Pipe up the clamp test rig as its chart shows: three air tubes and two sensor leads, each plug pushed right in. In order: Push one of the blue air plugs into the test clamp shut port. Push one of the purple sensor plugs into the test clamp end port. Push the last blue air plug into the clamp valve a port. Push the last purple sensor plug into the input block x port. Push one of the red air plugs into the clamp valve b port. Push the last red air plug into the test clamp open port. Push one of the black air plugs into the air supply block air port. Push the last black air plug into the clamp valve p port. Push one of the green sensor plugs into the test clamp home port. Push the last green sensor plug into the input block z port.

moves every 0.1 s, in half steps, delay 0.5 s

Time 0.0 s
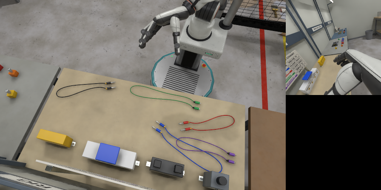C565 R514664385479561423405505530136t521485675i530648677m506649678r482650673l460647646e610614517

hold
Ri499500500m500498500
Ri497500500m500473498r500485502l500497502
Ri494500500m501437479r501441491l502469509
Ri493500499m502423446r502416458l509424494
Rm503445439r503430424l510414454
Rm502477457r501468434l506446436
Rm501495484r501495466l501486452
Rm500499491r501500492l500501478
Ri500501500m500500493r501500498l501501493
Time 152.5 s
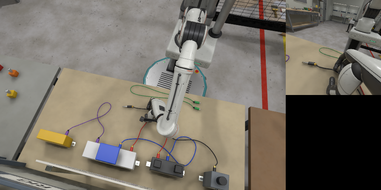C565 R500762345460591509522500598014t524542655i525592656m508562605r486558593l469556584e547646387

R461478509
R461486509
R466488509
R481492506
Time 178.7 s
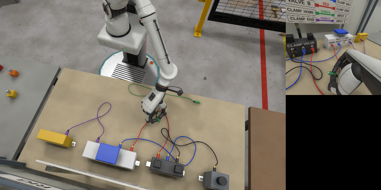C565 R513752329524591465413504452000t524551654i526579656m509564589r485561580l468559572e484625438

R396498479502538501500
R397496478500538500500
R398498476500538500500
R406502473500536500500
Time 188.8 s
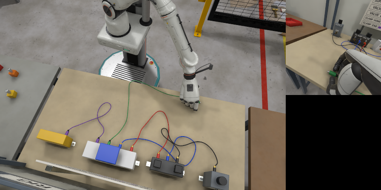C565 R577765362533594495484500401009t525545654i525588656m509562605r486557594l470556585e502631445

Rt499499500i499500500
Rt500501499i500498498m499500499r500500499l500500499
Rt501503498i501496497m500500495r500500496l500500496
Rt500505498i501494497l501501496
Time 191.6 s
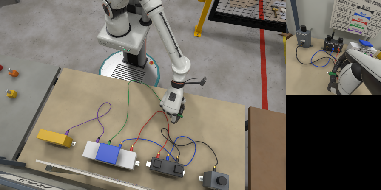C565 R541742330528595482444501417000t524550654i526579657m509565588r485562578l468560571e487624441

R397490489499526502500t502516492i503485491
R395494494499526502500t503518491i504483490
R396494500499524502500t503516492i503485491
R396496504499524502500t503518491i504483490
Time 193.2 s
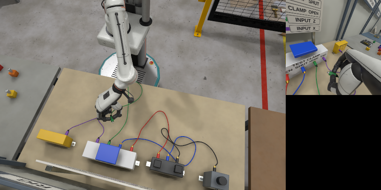C565 R450739327509595469403501475000t525551654i526578656m509565589r486561579l469560572e461616441

R397514512500520500500t504524487i505478486
R395516511501520503500
R396516509501518503500
R398518510499518502500
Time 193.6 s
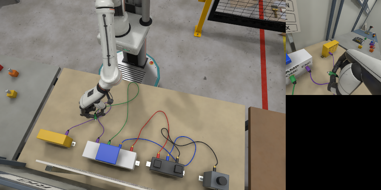C565 R427741331504595468401501489000t525551654i526578656m509565589r486561579l469560572e454616440

R398518510499518502500
R400518506499518502500
R408520504499518502500
R429524494499518502500
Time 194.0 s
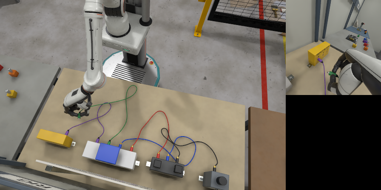C565 R404744333499595468400501504000t525551654i526578656m509565589r486561579l469560572e447619437

R459528483499516502500
R483522480501510503500
hold
Rt503522488i504480487
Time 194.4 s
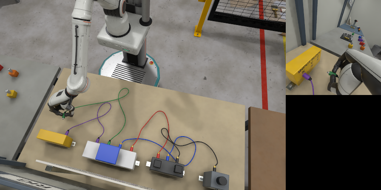C565 R382749335496595469401501517000t525551654i526578656m509565589r486561579l469560572e438623432

Rt503518491i503483490m500500499r500501499
R502500501499500502500t502514493i502487493m500500498r499501498l500501499
Rt502511495i499490495
Rm499500500r499500500
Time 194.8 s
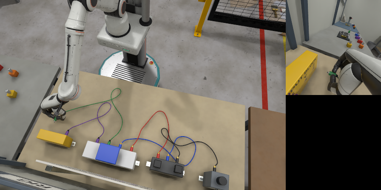C565 R370755333492595470404501528000t525551654i526578656m509565589r486561579l469560572e433631425

Rm500500501r500500501l501499501
hold
R498498495498502499500m500500501
R498500483
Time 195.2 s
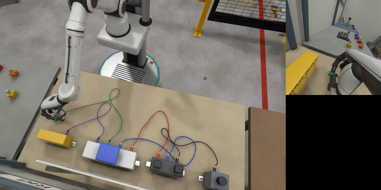C565 R370755332491595470404500528000t525550655i530578656m509565588r486562578l469560571e433631425

R494502472498502499500
R493502465
R493500462497500501500t503514493i503488493l501500501
R492498464t503516492i503485492
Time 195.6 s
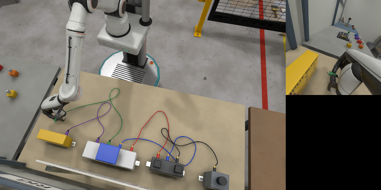C565 R371755332491595470404500528000t525550654i526579657m509565588r485562579l468560571e433631425

R492498469t503519490i503483490
R494498477t503521489i503481488
R497498485t504523487i503479486
R499494488t503519490i499482489
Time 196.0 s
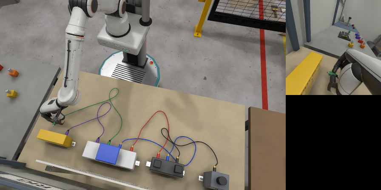C565 R369756326491595469404500530000t525550654i526579657m509565588r485562579l468560571e433635422

R501494489i502484491
R502496488t505521489i504482489
R501496485t505523488i503479488
R500494482t506524487i504478487
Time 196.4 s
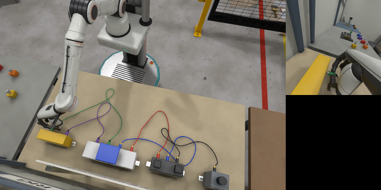C565 R368756319491595469404500530000t525551654i531578656m509565588r485562579l469560572e432640418

R498494483
hold
hold
R502496496t503512494i502488494
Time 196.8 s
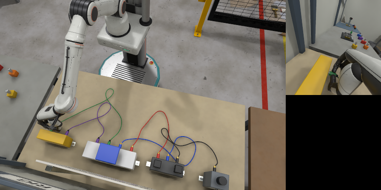C565 R368756318491594469405500530000t524551654i527578656m509565588r485562579l469560572e432642417

R504496502500500500500t501500500i500499500l500500501
R504498502t500499500i500501500l500500501
R504498500t500498500i500501500l501500500
Rt500498499i500501499l501500500
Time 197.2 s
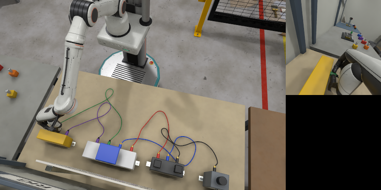C565 R367755316491594468405500530000t524551654i526579656m509565588r485562579l469560572e432643416

Rt500497500i500501499
R505500503t500492500i499509499m500498506r500498505l501497503
R506496505i499511500m500499508r500499506l501498504
R506486519t501496501i499511500m500499508r500498505l501497508
